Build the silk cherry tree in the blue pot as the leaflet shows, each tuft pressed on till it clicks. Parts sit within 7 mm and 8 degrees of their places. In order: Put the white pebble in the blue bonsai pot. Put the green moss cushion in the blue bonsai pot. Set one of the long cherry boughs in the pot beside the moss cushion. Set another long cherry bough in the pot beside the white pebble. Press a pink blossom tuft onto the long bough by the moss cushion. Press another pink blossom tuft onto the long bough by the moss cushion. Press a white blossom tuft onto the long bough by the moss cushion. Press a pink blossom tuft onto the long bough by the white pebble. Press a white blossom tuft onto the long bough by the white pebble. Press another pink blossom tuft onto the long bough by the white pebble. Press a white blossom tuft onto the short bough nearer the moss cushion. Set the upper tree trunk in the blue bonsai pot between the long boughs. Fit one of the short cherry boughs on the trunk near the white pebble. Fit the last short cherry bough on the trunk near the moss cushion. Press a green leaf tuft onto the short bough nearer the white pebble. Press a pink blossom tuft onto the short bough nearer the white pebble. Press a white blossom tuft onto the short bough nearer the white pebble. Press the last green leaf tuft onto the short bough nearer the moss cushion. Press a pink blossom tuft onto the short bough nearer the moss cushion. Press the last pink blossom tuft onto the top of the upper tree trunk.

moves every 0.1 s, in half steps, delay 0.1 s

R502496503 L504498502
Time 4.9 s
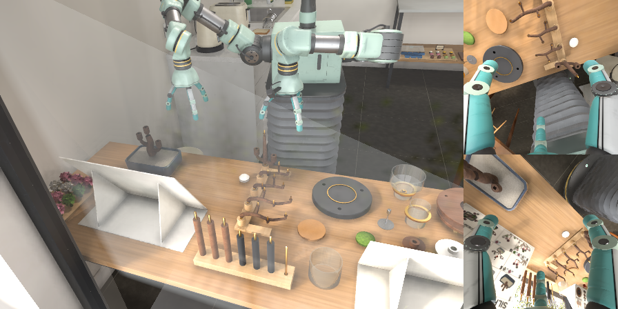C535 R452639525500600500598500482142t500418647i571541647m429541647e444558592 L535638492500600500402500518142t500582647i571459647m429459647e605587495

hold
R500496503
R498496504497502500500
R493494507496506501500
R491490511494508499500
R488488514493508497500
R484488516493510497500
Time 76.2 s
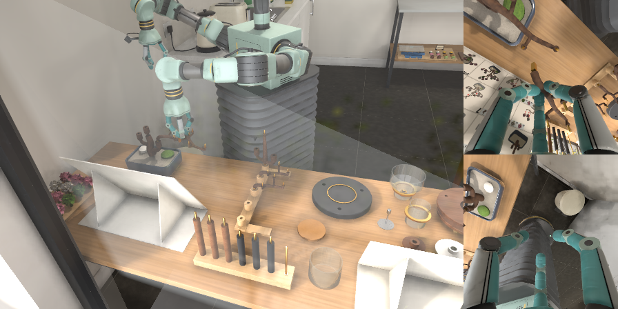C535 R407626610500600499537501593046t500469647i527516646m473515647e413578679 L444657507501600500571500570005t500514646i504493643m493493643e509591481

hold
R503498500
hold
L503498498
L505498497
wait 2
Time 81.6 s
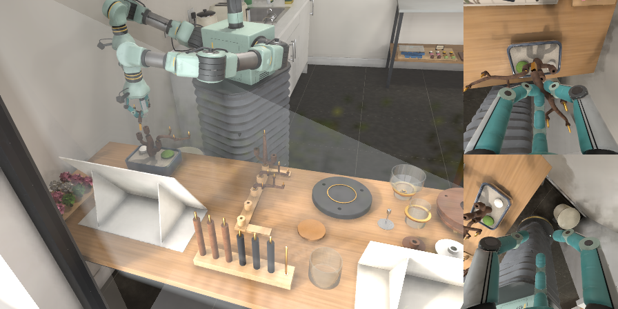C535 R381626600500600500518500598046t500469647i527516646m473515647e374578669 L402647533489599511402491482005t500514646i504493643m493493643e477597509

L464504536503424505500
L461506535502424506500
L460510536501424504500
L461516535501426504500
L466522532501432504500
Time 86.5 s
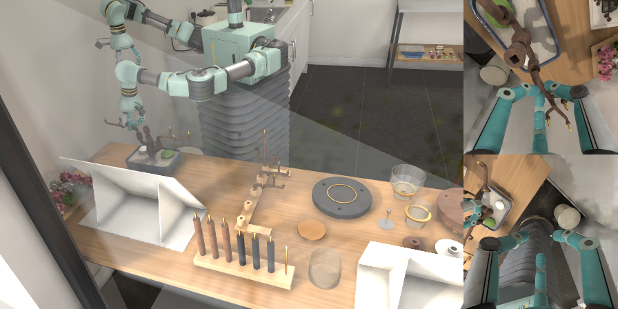C535 R379624598501600500520500598046t500469647i527516646m473515647e375577668 L387665544480597509469502405008t500516646i506492642m492493643e466616518

R452488468501516502500 L506484498t500509501i517495504m488495503
R456498470501514502500 L510470497t500504500i509497502m495497501
R470510479500512500500 L510460497t500501500i502500501m498499501
R485516489498508501500 L514456495499500498500t500499500i498500500
R497512495 L523458481498498497500i498501500
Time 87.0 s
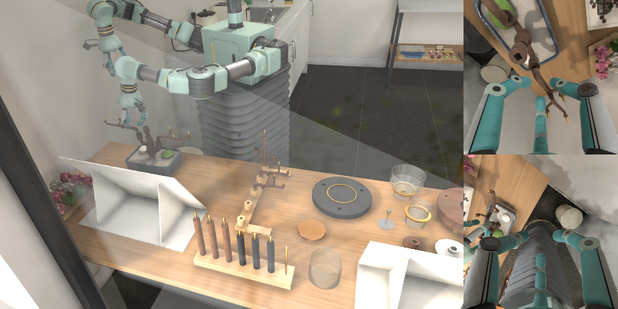C535 R370624591501600500531499595046t500469647i527516646m473515647e374575661 L388660544479597509469502405035t500525646i523487647m478488646e467613517

R502506499498502501500 L536458462497496495500
L555466439497496492500
L566472421496494491500
R504496499 L575482412496494488500
L578486407496492488500
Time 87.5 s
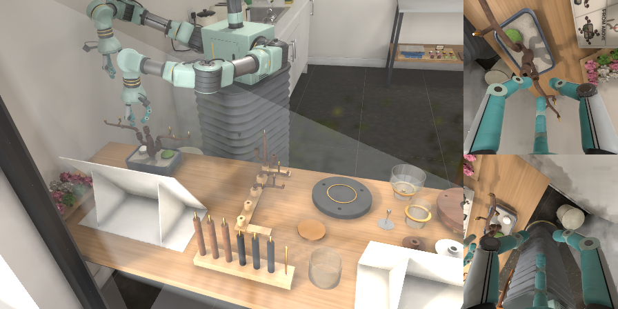C535 R369626591500600500533500594046t500469647i527516646m473515647e373577661 L400653530485599506472501404033t500524646i521488647m478488647e476605508

L578494407495492486500
L578498407495492486500
L578504407495492486500
L577508408496492488500
L569512418496494491500
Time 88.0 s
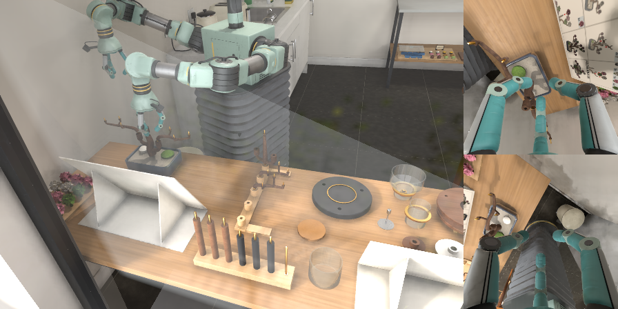C535 R369626591500600500533500594046t500469647i527516646m473515647e374577661 L416653511494600502478501402033t500524646i521488647m478488647e488602500

L559518431497494492500
L542520453498496494500
L529522469498498494500
L515514487
hold
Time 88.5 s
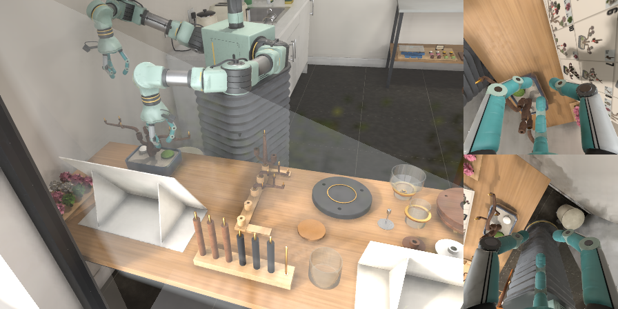C535 R369626591500600500533500595046t500469647i527516646m473515647e373577661 L427658498500600500481500402033t500524646i521488647m478488647e497603495

hold
L503498500
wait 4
R504496499
hold
hold
B500500502
B500499508
B501499516
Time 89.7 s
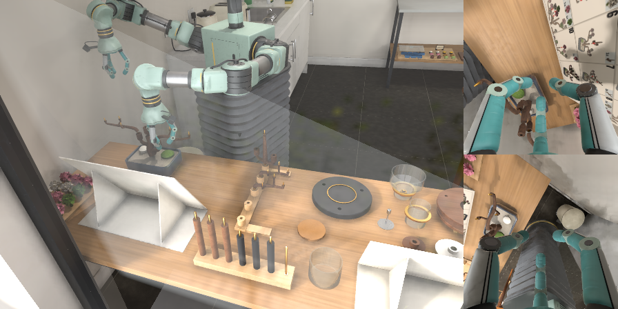C535 R369625590500600500532500595046t500469647i527516646m473515647e373577660 L427658498500600500482500402033t500524646i521488647m478488647e498603495

B502498525
B502498533
B503497542
B503497550
B504496557
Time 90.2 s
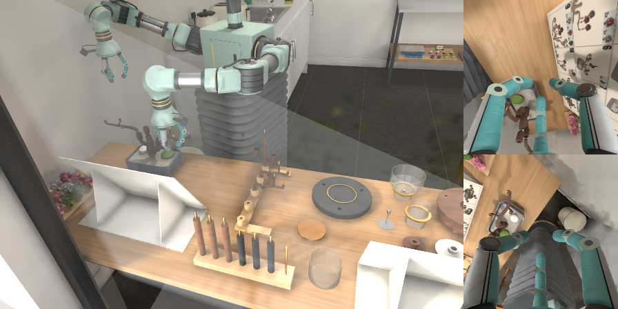C535 R371626578500600500523500597046t500469647i527516646m473515647e369577648 L438658491500600500491500400033t500524646i521488647m478488647e509603495

B504496563
B504495569
B504495574
B505495578
B506495581
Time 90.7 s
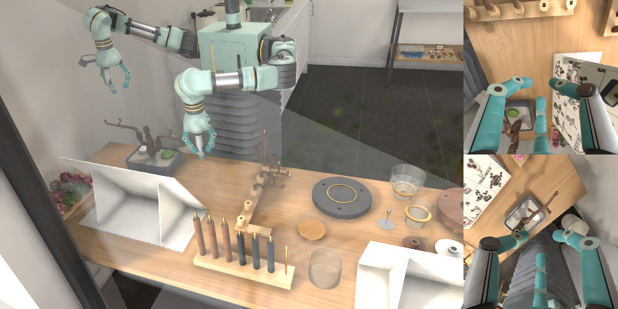C535 R382626548500600500500500600046t500469647i527516646m473515647e363577616 L466658479500600500514500401033t500524646i521488647m478488647e535603500

B506494584
B506494586
B506495587
B505495586
B505494585
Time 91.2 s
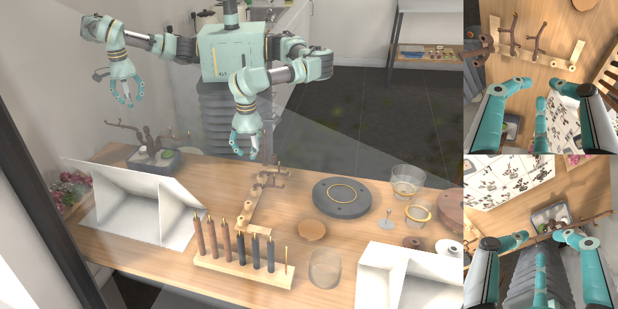C535 R405626515501600500470500595046t500469647i527516646m473515647e367577573 L506658474500600500543500410033t500524646i521488647m478488647e565603514

B505494583
B505495580
B505495576
B505495571
B505496566
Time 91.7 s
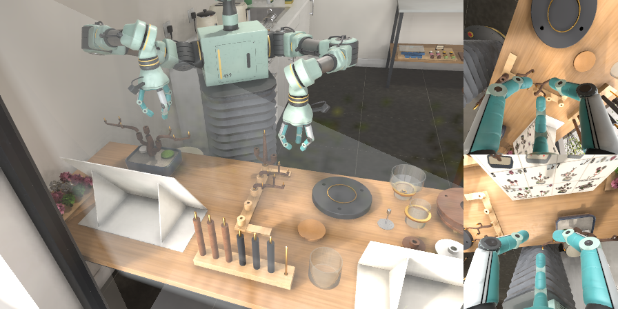C535 R436626491500600500443500582046t500469647i527516646m473515647e383577536 L545658482500600500568500427033t500524646i521488647m478488647e590603537

B504496560
B503496553
B502497545
B502498537
B502498529
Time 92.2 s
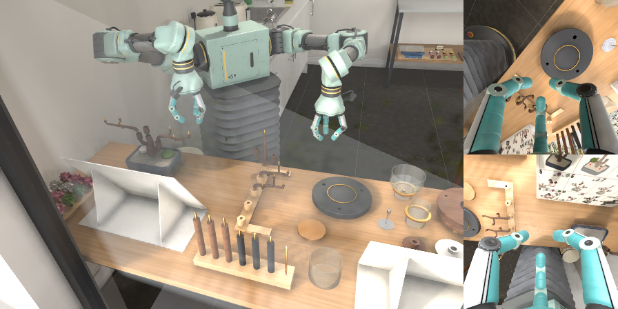C535 R464626479500600500427500568046t500469647i527516646m473515647e403577510 L572658494500600500582500443033t500524646i521488647m478488647e604603559

B502498520
B501499511
hold
hold
hold
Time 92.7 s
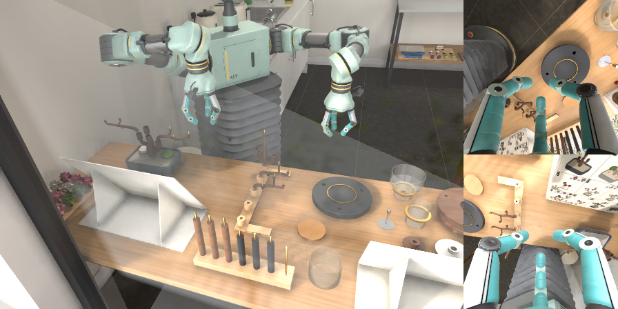C535 R471626477500600500423500564046t500469647i527516646m473515647e406577506 L578658498500600500585500448033t500524646i521488647m478488647e606603563

hold
hold
R482500503500496500500t500499500m499501500
R462502502499490498500
R432504502499484498500
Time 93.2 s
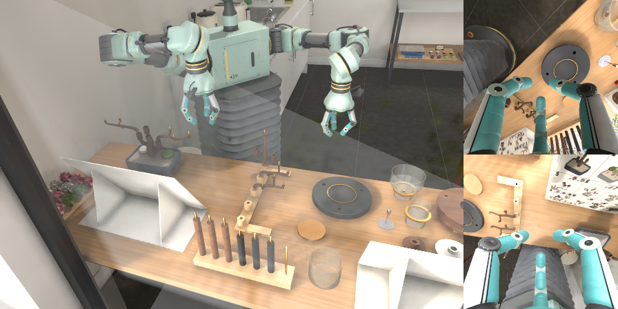C535 R469626477500600500422500563046t500469647i527516646m473516647e406577506 L578658498500600500585500448033t500524646i521488647m478488647e606603563

R411506500498480497500
R392508494499478498500
R381510485500476497500
R376510478502474496500
R375508474503474498500
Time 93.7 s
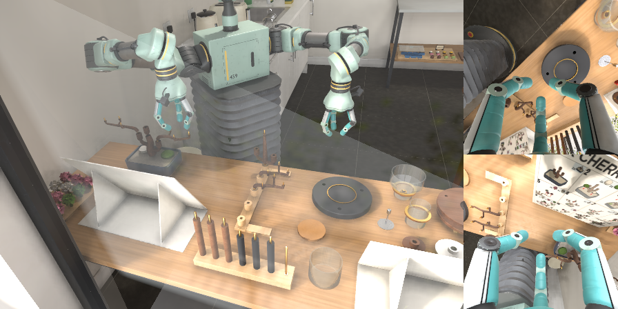C535 R447628474503600500413503550047t500468647i527516646m472516647e390583514 L577658498500600500585500448033t500524646i521488647m478488647e606603563

R375506474500476500500e455538530
R377504472500476503500e465538523
R375504474499478506500e471536518
R375502474499478508500e477528516
R375502474500480507500
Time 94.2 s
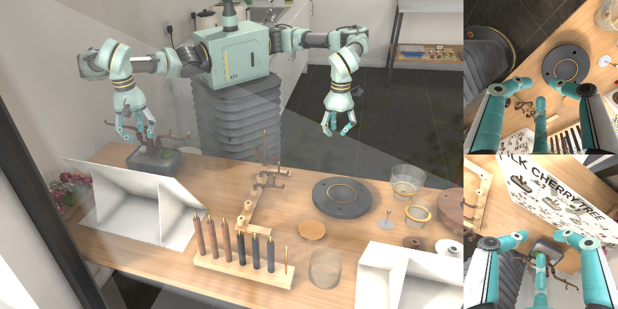C535 R418630467504600501405503532047t500468647i527516646m472516647e379593521 L578658498500600500585500448033t500524646i521488647m478488647e606603563

R376502471501482509500
R377504470504484509500
R376504468505484511500
R378504467504484512500
R378504467502486513500
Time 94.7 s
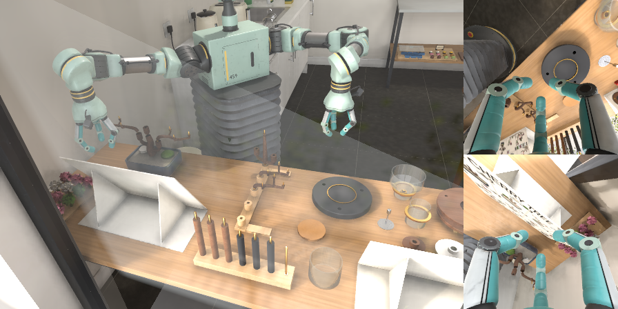C535 R387632459497600505402497518047t500468647i527516646m472516647e377593523 L578658498500600500585500448033t500524646i521488647m478488647e606603563

R377506470499486516500e523496474
R377512475496486518500e517510476
R380524483494486519500
R383538491493486517500
R390552500495488513500
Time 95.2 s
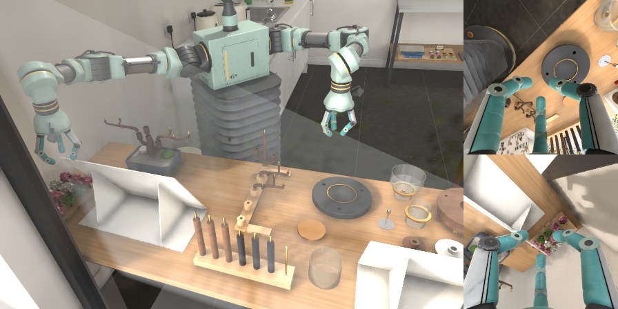C535 R362636453487599503401487509047t500468647i527516646m472516647e379594520 L578658498500600500585500448033t500524646i521488647m478488647e606603563

R395566508495488511500
R404578517496488508500
R412586521496488505500
R421594524497486502500
R429598524494484499500
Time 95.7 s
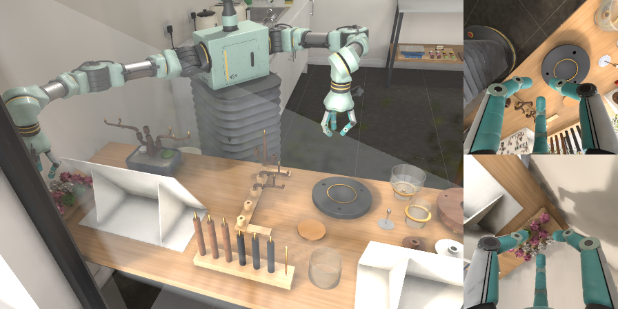C535 R337656455481598498402481499047t500468647i527516646m472516647e376605521 L578658498500600500585500448033t500524646i521488647m478488647e606603563

R437604523489478498500
R445606520480472497500
R459600515471466501500
R473586507464462504500
R490562503465468506500
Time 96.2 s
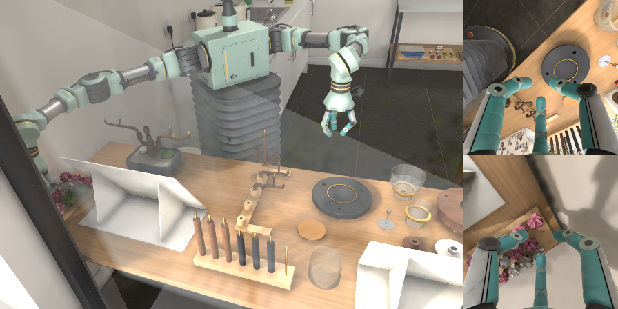C535 R325678457484597483404481482047t500468647i527516646m472516647e371614527 L578658498500600500585500448033t500524646i521488647m478488647e606603563

R500540500469474505500
R504520499478484504500
R504510499485490503500
hold
hold
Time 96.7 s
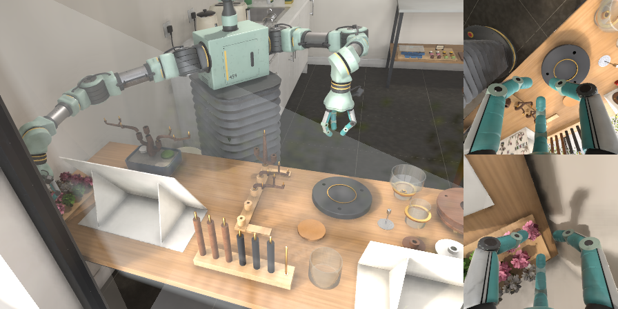C535 R324686456485592463408473471047t500468647i527516646m472516647e363622541 L578658498500600500585500448033t500524646i521488647m478488647e606603563

hold
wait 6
R503494505
hold
hold
hold
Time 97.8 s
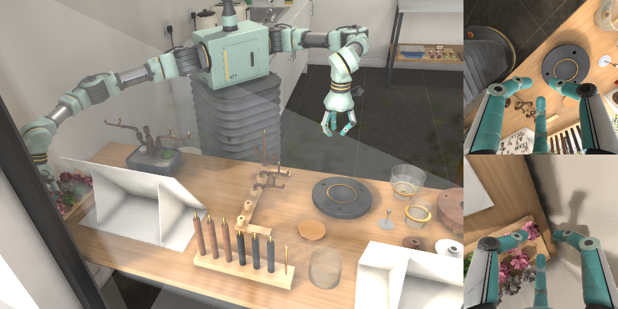C535 R325686456485591462408473471047t500468647i527516646m472516647e363622542 L578658498500600500585500448033t500524646i521488647m478488647e606603563

R504514502500498500500
R506534501
R507552500e510490473
R504558502e514486468
R502554503e518488463
R501542504
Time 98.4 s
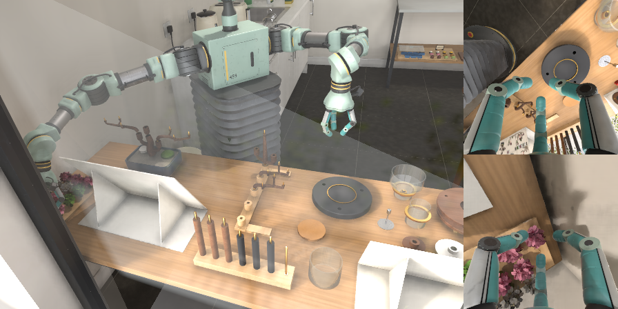C535 R325695455485591462408473470047t500468647i527516646m472516647e364621539 L578658498500600500585500448033t500524646i521488647m478488647e606603563

R502522503
hold
hold
hold
hold
R503496505
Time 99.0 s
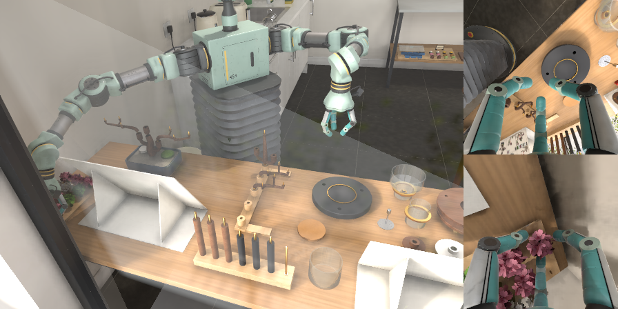C535 R325701455485591462408473471047t500468647i527516646m472516647e366620535 L578658498500600500585500448033t500524646i521488647m478488647e606603563

Rt500505500i496498500m505497500
hold
Rt500505500i496498500m505497500
Rt500505500i496498500m505497500
Rt500501500i499499500m502498499
Rt500504498i495496498m506496497
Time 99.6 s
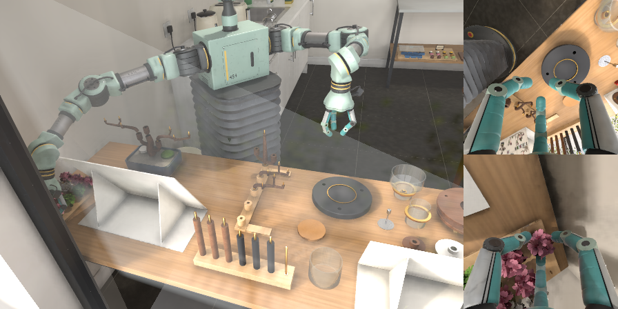C535 R325701455485591462408473471038t500474647i524514647m477514647e366620535 L578658498500600500585500448033t500524646i521488647m478488647e606603563

Rt500505498i493495497m508495497
Rt500505498i493496497m507496497
hold
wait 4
R505492504
hold
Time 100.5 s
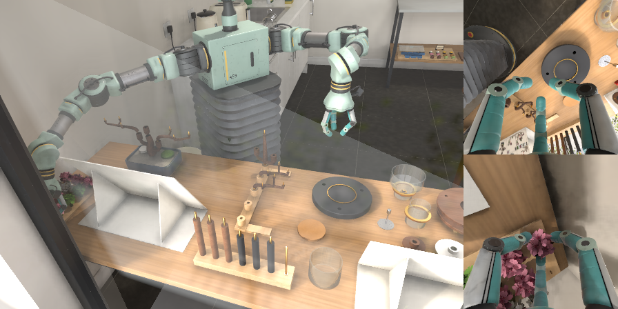C535 R325702455485591462408473471036t500474646i523513646m478513646e366620535 L578658498500600500585500448033t500524646i521488647m478488647e606603563

hold
hold
R503482505t500506498i491496497m508496497 L500492517500502500500
R503468505t500512495i484492493m515492493 L499486533500506500500
R510454503504502495500t500516493i479489489m521489489 L500478554500512500500
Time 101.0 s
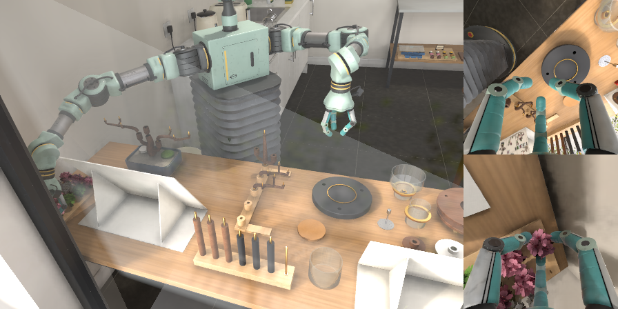C535 R326700455485591462408473471035t500475646i523513646m478513646e365620537 L577658499500600500585500447033t500524646i521488647m478488647e607602564

R520446500509504489500 L500478569500516500500
R535432494517508483500i481489490 L500486572500518500500
R549418489523510481500t500508497i487493494m513494495 L498500566500516500500
R562402483526508481500i486492494m514494495 L499512547501512502500
R566394479526508484500t500510496i484491493m516493493 L501520529501508502500
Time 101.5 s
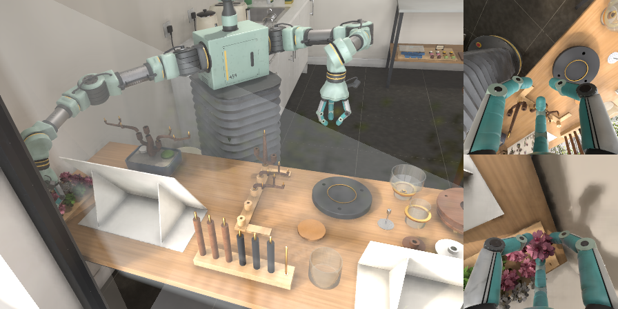C535 R332687454493596473405486473031t500477645i521512645m480511645e368617531 L577655513500600500578499437033t500524646i521488647m478488647e615601573

R571390479523506488500t500512495i482490491m519491491 L500516514
R571388479521504492500t500513494i480490490m519491490
R572386483517502496500
R574386486514500495500
R575388491512496496500
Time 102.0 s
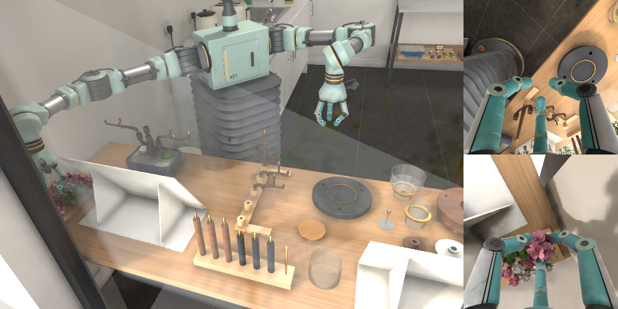C535 R346665450500599488403497475030t500478645i521512645m481511645e375610521 L577658515500600500576500435033t500524646i521488647m478488647e616603574

R577392494510494497500
R583394499509492499500
R588400506508492497500
R595408513505488497500
R600420519505486497500
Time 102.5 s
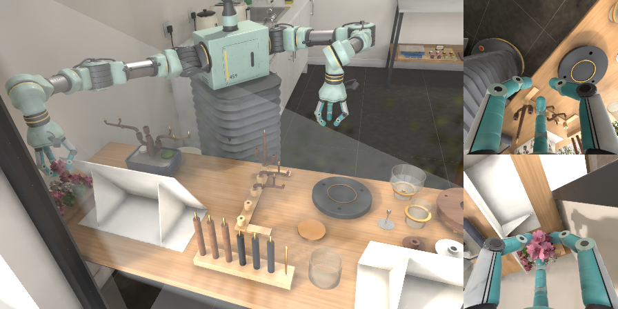C535 R364641448502600495405501470030t500478645i521512645m481511645e380599518 L577658515500600500576500435033t500524646i521488647m478488647e616603574

R609438528504482495500
R614456536504478495500
R618480541503476493500
R619500545503472493500
R617520547500470493500t500512495i479490490m518492492
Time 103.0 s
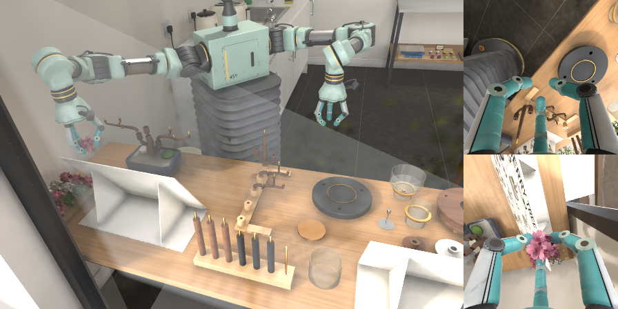C535 R388629454505600498410504457029t500478645i521512645m481511645e378596521 L577658515500600500576500435033t500524646i521488647m478488647e616603574

R617534549499466491500t500506499i493495497m507494497
R614544549496464491500t500490507i510506508m490506508
R612548550494460492500t500493507i508505508m493505508
R610546551492456496500t500497504i505504506m495503506
R613540555492454499500t500505501i500500502m501499502
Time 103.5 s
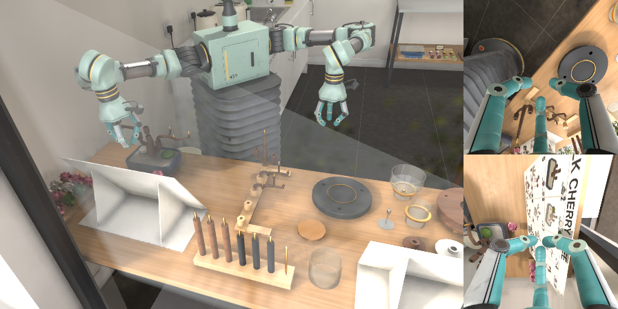C535 R414636465510599499425507435014t500483646i512507644m488507645e375603523 L577658515500600500576500435033t500524646i521488647m478488647e616603574

R614532559493452500500t500508500i497498500m504498500
R616524562495450503500i496498500m505497500
R616512562497450507500t500506500i496498500m505497500
R614502563500452510500t500505500i496498500m505497500
R603494561503458510500t500505500i496497500m505497500
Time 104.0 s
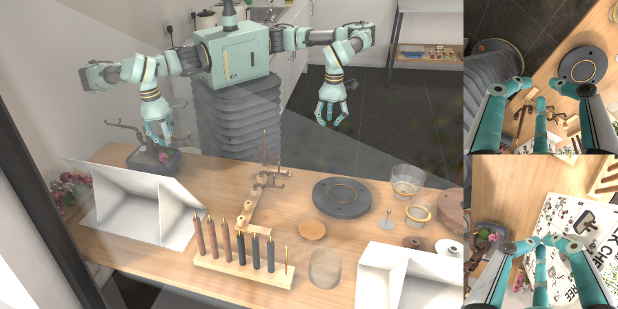C535 R439644478508600497454501411004t500491647i510506647m492505647e378602519 L577658515500600500576500435033t500524646i521488647m478488647e616603574

R588490555503464510500i496497500
R567488543503474508500t500503499i495497500
R547490531503480505500t500508496i492496495m510494494
R526494519t500511494i489494492m513492491
Rt500515492i484491489m518489488
